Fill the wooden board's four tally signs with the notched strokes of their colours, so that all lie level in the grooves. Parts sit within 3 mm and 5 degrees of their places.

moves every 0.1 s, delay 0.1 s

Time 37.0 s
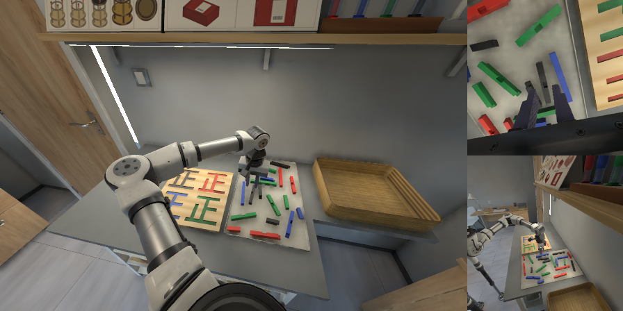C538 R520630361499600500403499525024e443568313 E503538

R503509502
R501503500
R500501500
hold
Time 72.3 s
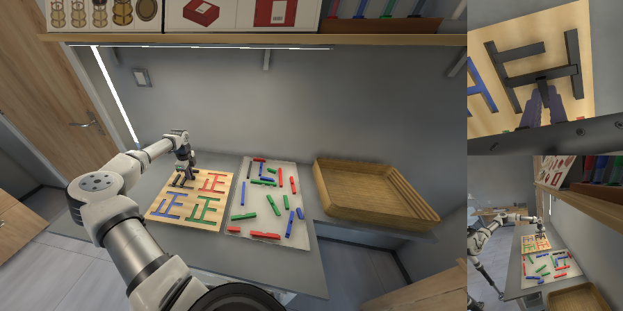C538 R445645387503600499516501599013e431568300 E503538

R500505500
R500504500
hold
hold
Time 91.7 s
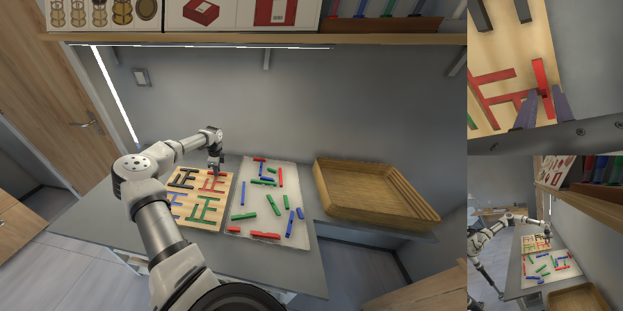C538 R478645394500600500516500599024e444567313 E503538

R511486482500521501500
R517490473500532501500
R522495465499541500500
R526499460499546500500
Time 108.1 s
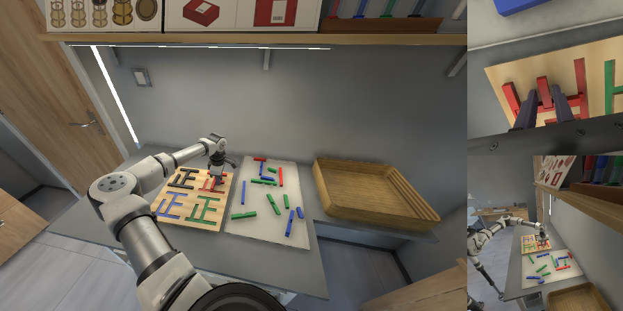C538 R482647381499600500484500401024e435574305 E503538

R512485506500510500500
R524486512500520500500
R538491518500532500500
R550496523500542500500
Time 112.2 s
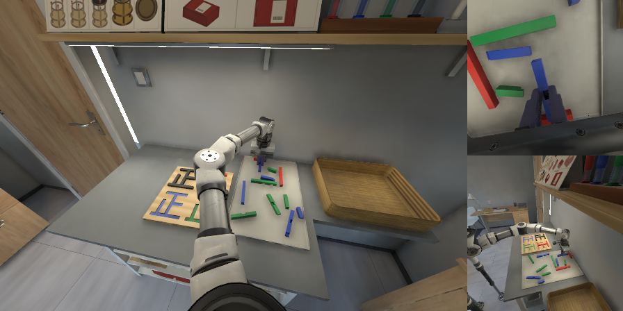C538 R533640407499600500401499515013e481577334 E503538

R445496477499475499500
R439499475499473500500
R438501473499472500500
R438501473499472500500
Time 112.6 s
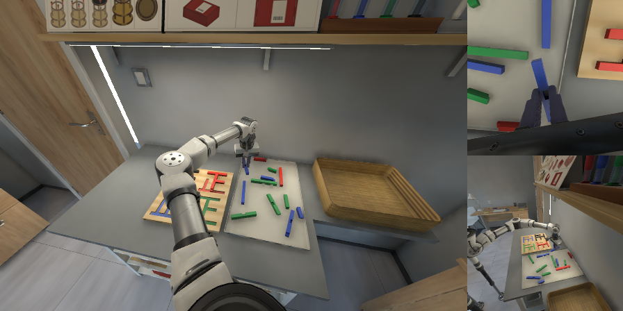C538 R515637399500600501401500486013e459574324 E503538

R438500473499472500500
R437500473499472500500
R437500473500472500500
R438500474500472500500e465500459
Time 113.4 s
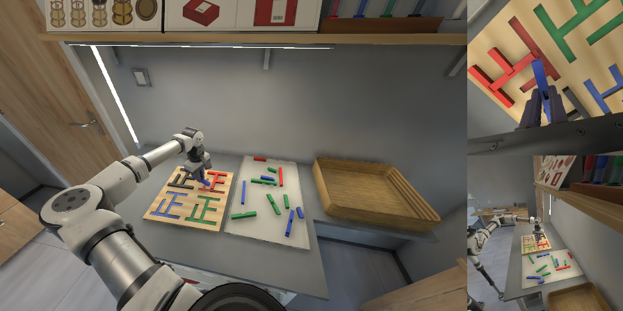C538 R458637374500600500449500414013e425571290 E503538

R451504479499478500500
R464507484499484501500
R476509490500490501500
R488509495500495500500
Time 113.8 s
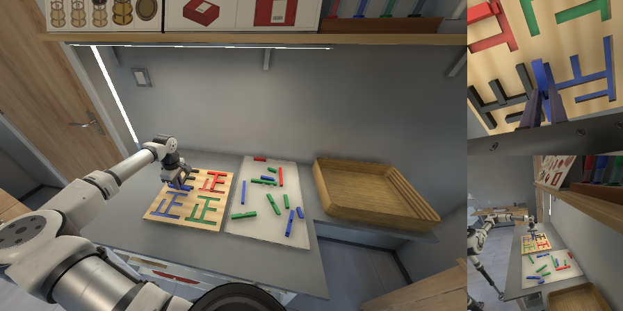C538 R438639364500600500479500402013e419571277 E503538

R496508499500498500500
R500506500
R501504500
R500502500
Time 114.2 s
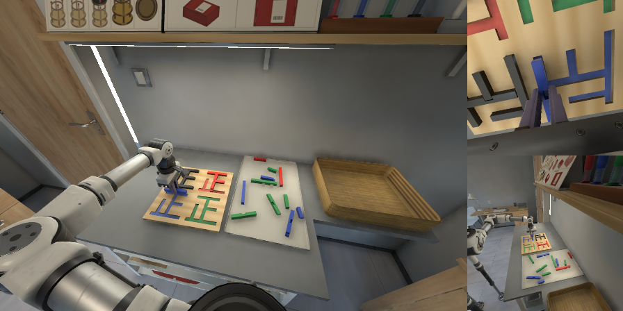C538 R434642363500600500484500401013e418573275 E503538

hold
hold
hold
R501501500
R501502500
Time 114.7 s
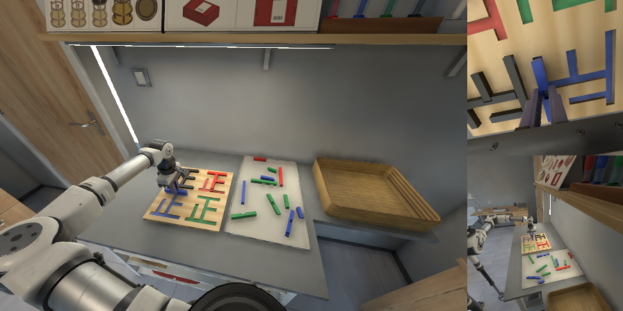C538 R434643363500600500484500401013e418573275 E503538

R501503500
R500504500
R500505500
R500504500
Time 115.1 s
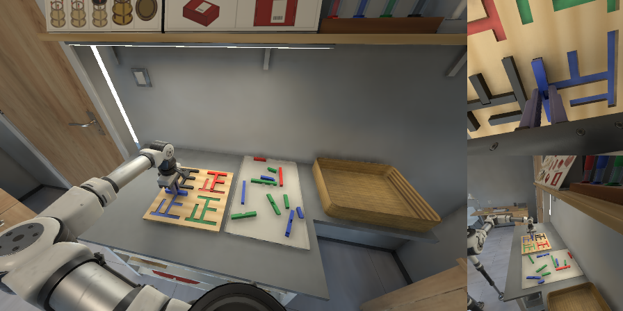C538 R435644363500600500484500401013e418574275 E503538

R500503500
R500503500
R500504500
R500504500
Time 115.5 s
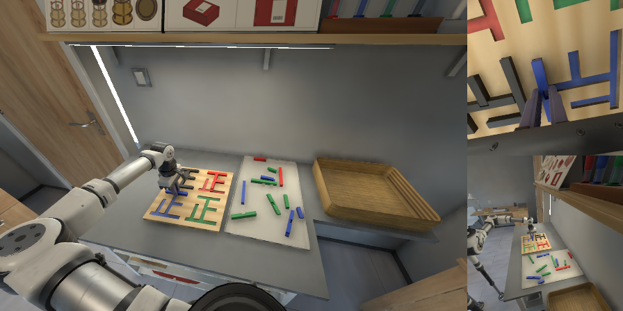C538 R435646363500600500484500401013e418574276 E503538

hold
R500501500
hold
hold
R500500500500500500511
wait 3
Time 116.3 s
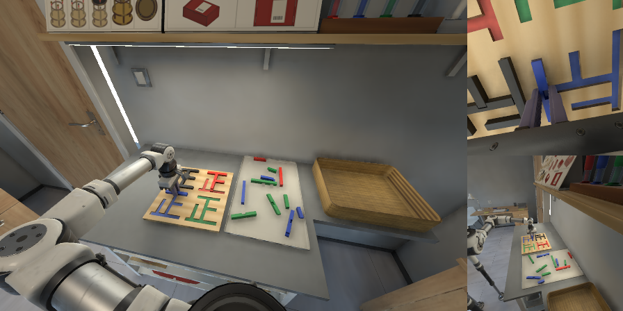C538 R435647363500600500484500401013e418575276 E503538

hold
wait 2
R500497500
R501493500
R503489501500498500500
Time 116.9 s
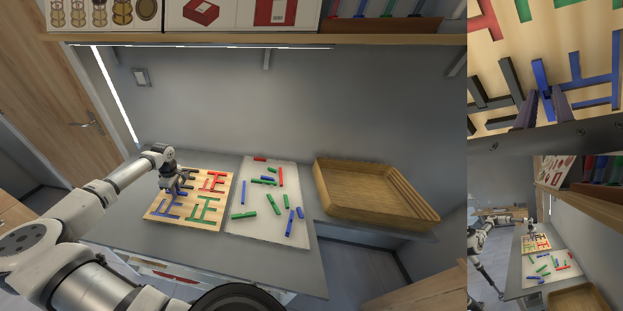C538 R435647363500600500484500401024e418575276 E503538

R507486504499493500500
R518486511498484500500
R530489517497474500500
R543494524496463499500
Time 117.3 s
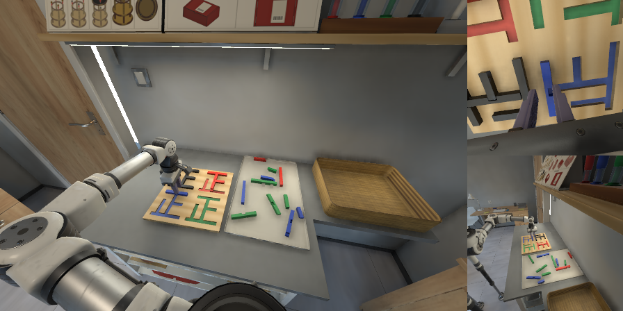C538 R439641365500600499496499400024e419572279 E503538

R552498530496455498500
R558499533496451498500
R559500534496450497500
R560500534497449496500
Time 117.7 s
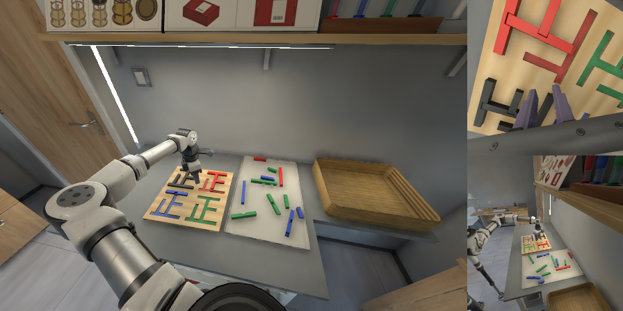C538 R459639377504600494555492417024e429571296 E503538

R560500534497448495500
R559500535498448495500
R559500536499449495500
R559500537501449495500
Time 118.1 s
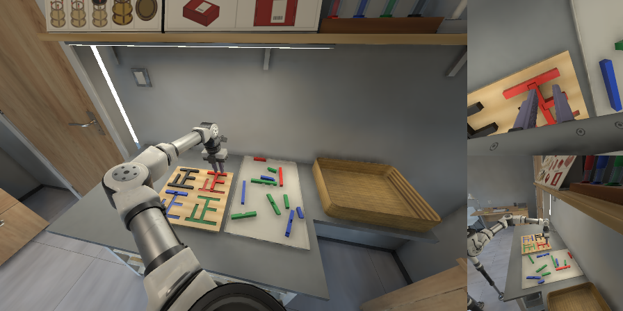C538 R485639393515599496596485478024e442572312 E503538

R559499537502448495500
R558499537503448495500
R556500538503449495500
R555500537504450496500
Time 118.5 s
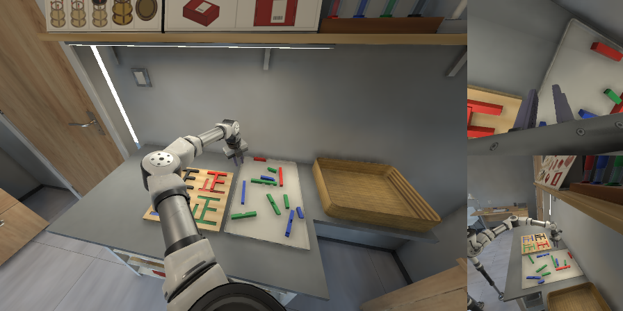C538 R507639407519598509588479542024e457571323 E503538

R552500535505452497500
R543501529505459498500
R532503523504469499500
R519503515502481499500
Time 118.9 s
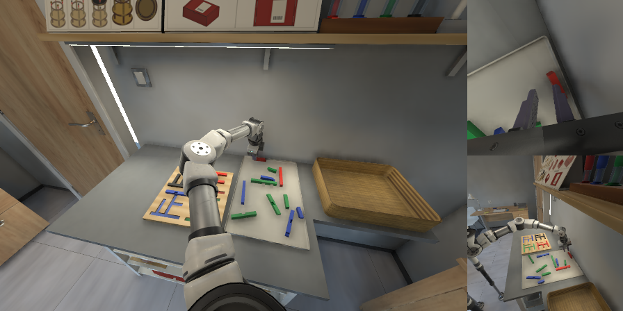C538 R531640424510596527533471590024e479569332 E503538

R509504507501490499500
R502503503501496500500
R500503501
hold
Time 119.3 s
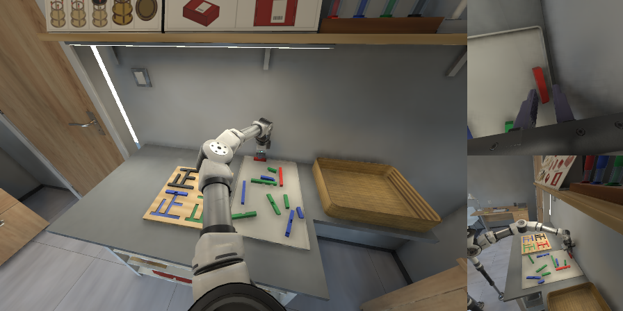C538 R537641428505595530514469594024e488571334 E503538

hold
hold
R501506501
R501512501
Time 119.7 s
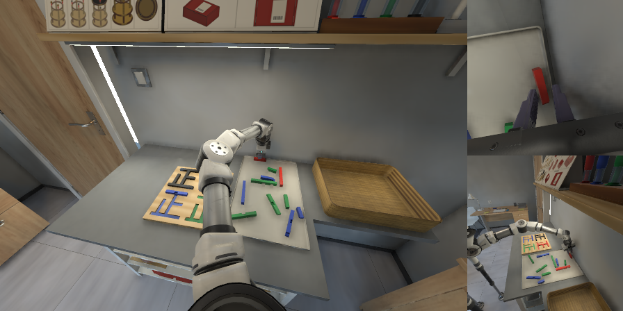C538 R537642428505595531515469594024e487571334 E503538

R501516501
R500514501500500500476
R500509501
R500504500
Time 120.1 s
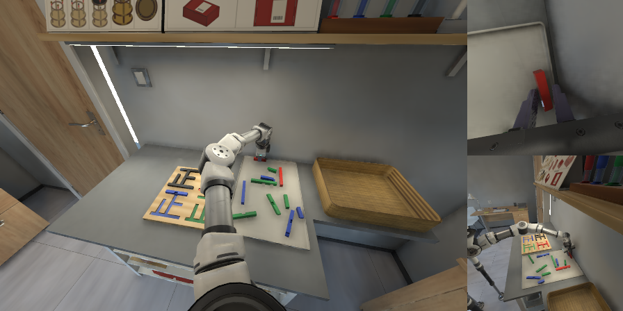C538 R537647428505595530515469594024e489574335 E503538

hold
hold
hold
hold
R500496500
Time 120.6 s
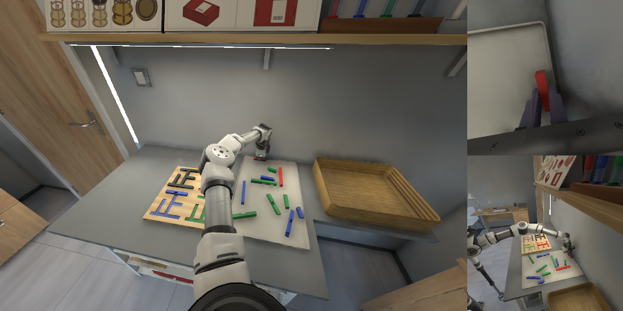C538 R537648429505595531515469594013e489574335 E503538

R500490499
R498482498500502500500
R493479495499505500500
R482479488498511501500
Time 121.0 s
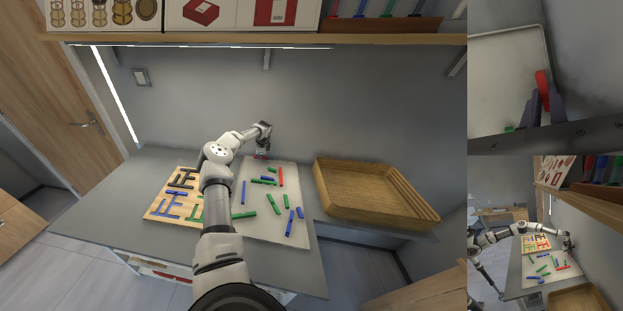C538 R536643428505595530517469594013e487572335 E503538

R471483480497518501500
R459490471495526502500
R450496464494532503500
R444500461494535504500
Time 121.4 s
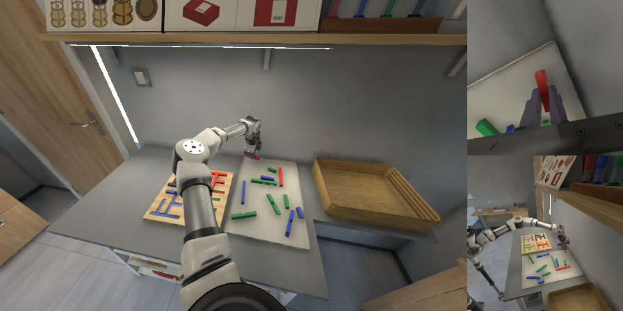C538 R523637418511597522545475586013e473567330 E503538

R441501460494537505500
R441501460494537506500
R440501459495537507500
R440501460496537507500
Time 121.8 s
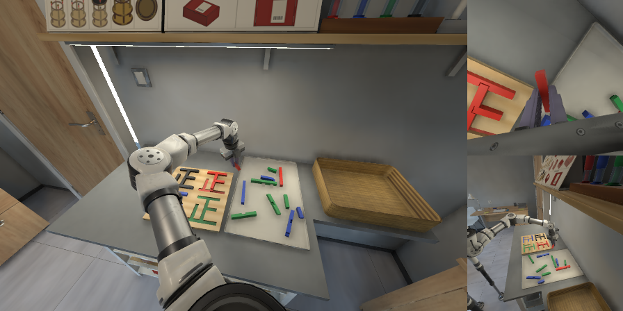C538 R498637400512599508585486551013e451566318 E503538

R440501461497537508500
R444503464498534507500
R451505469499530506500
R464507477499522505500
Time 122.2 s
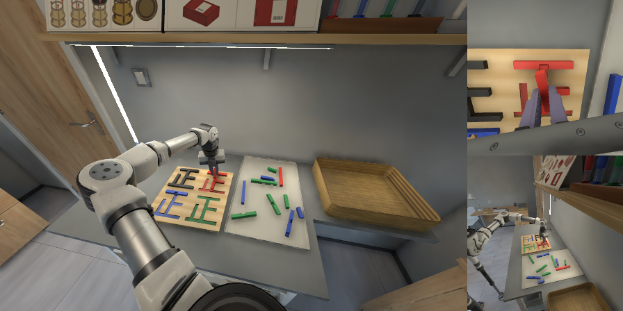C538 R477637386505600501600495508013e436564304 E503538

R477509486500514504500
R489510493500507502500
R496509498
R499506500
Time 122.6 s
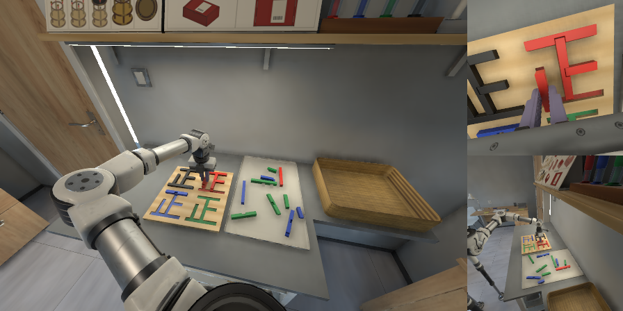C538 R466641378500600500599500484013e431564297 E503538

R500504500
hold
hold
R500500500
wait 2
R500501500499500500500
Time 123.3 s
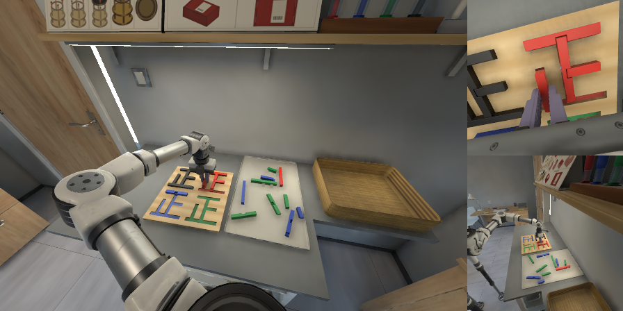C538 R466643378500600500599500484013e430565297 E503538

R499503500
R499504500499500500500
R500505501
R500504501
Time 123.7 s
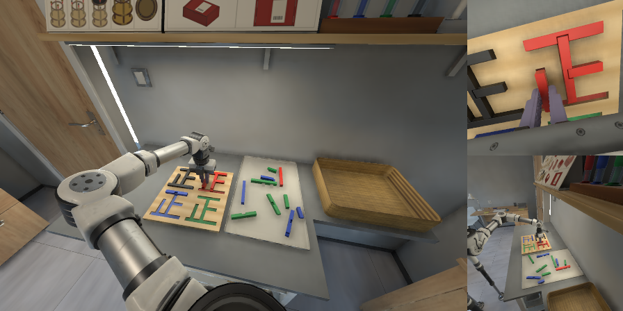C538 R465644378500600499599500484013e431566298 E503538

R500504500
R500503500
R500503500
R500503500
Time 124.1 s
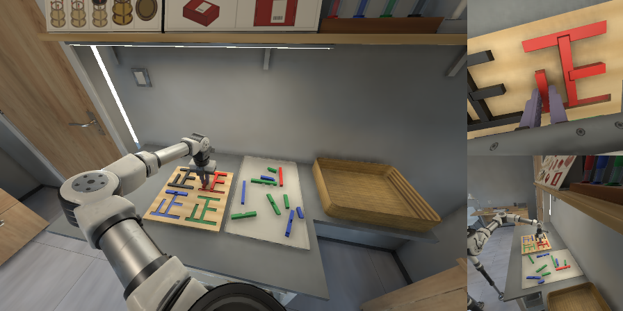C538 R465646378500600499599500484013e431567298 E503538

R500503500
hold
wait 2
R500500500500500500511
hold
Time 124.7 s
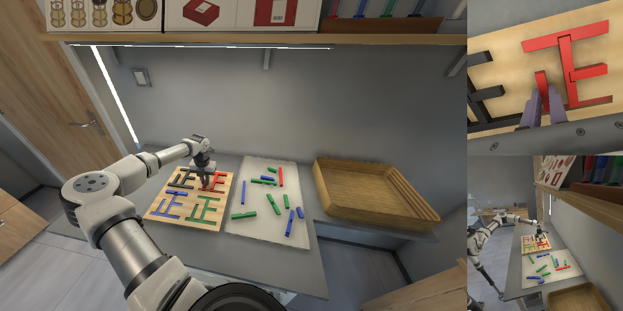C538 R465647378500600499599500484013e431567299 E503538

hold
hold
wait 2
R500499500
R500495500
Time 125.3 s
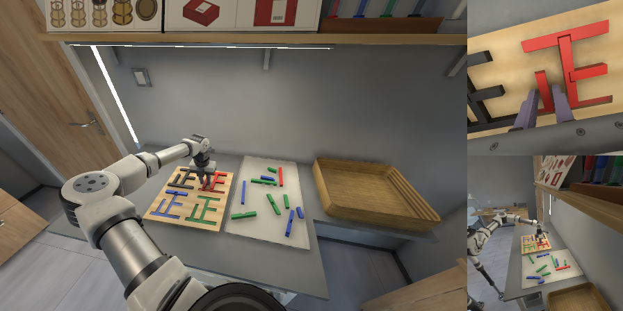C538 R465647378500600499599500484024e431567299 E503538

R502491500500502500500
R504487500500504500500
R511486501500510500500
R522487502500520500500
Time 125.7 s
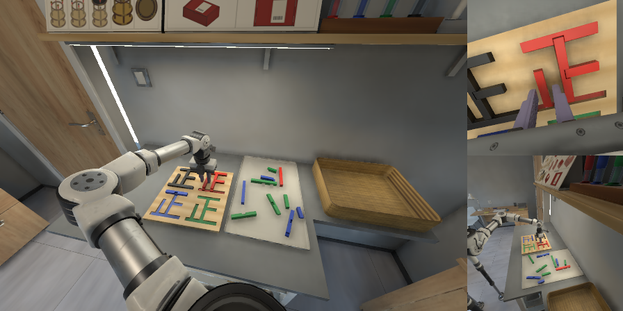C538 R466642378500600499598500480024e431566298 E503538

R534491503500532500500
R543496504500542500500
R550499504500548500500
R553500504500550500500
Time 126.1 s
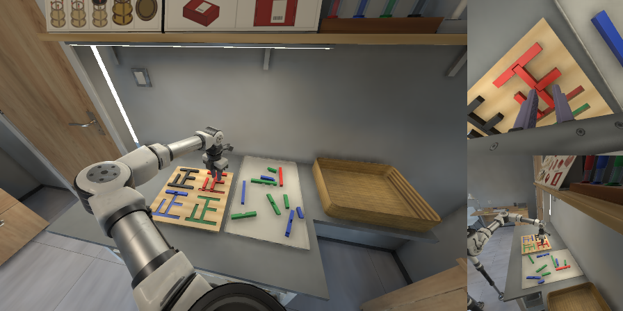C538 R482639380500600499575500434024e435565304 E503538

R553500504500550500500
R552500505500551500500
R553500505500551500500
R553500505500551500500
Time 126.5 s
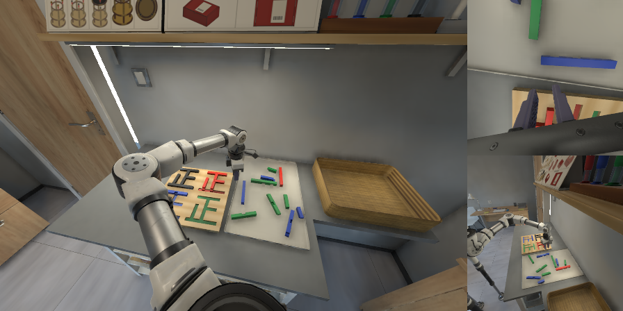C538 R505639382499600499509500400024e445567314 E503538

R553500504500551500500
R553500504500551499500
R553500504500551499500
R553500505501551500500
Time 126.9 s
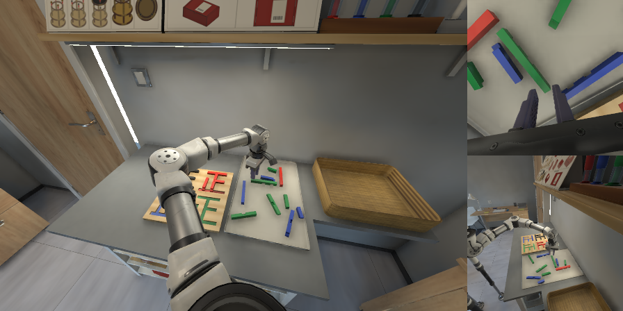C538 R528639385500600500438499421024e459570324 E503538

R552501504501551500500
R551501504500549500500
R545502504500544500500
R537503503500536500500
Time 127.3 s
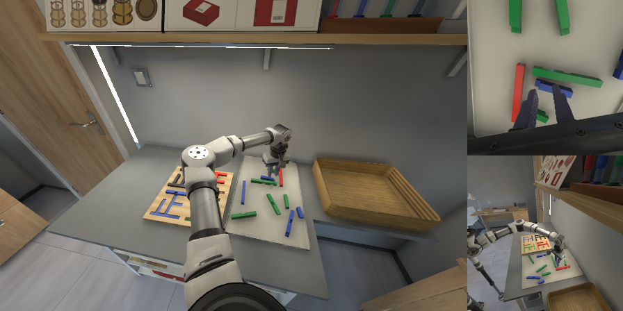C538 R550639387500600500401500484024e476573332 E503538

R525504502500525500500
R514504501500514500500
R506504500500506500500
R502503500
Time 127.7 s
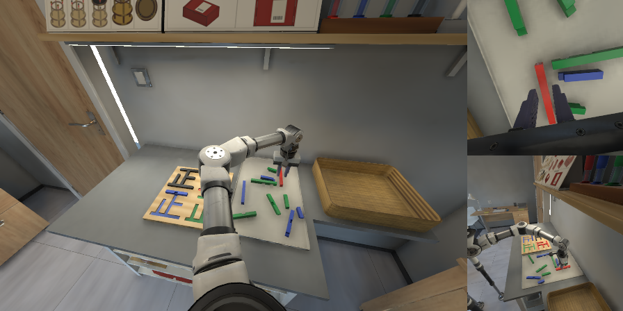C538 R559641388499600500401499516024e487575335 E503538

hold
hold
hold
R500506501
R500513502
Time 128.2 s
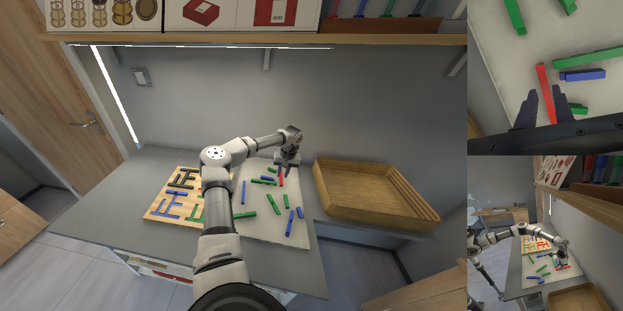C538 R559642388499600500401499516024e488576335 E503538

R500516502500501499500
R500514501
R500508500
hold
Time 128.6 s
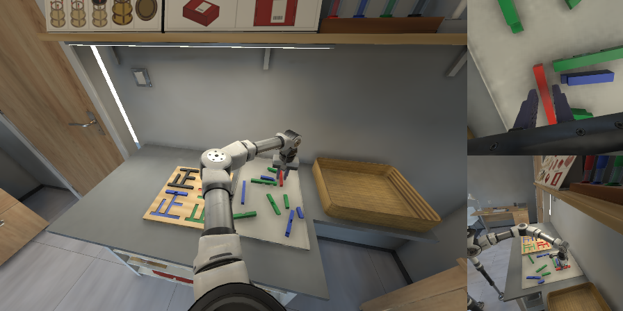C538 R559647388500600500401500517024e488579335 E503538

hold
R500500500500500500476
hold
R500501500
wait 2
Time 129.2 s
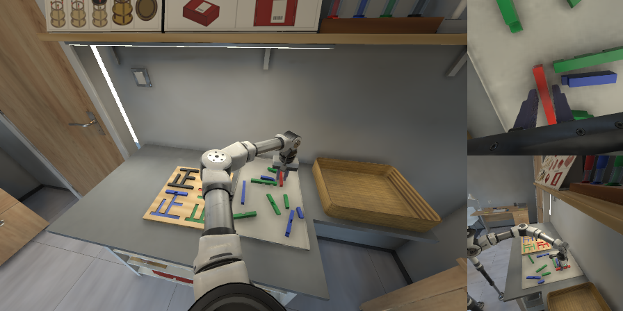C538 R559648388500600500402500517017e488579335 E503538

hold
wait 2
R500495500
R500490500
R497483499500498500500
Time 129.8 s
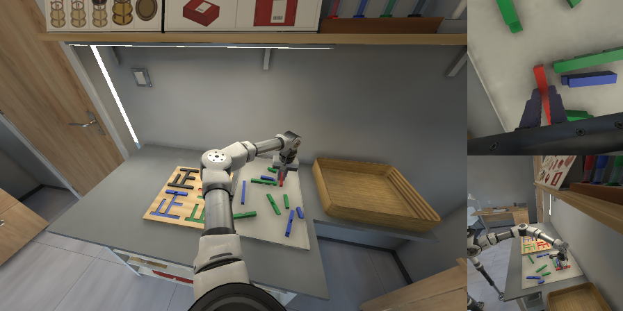C538 R559648388500600500402500517013e488579335 E503538

R492479498500495500500
R479479495500489500500
R467483491500482500500
R452490488500473500500
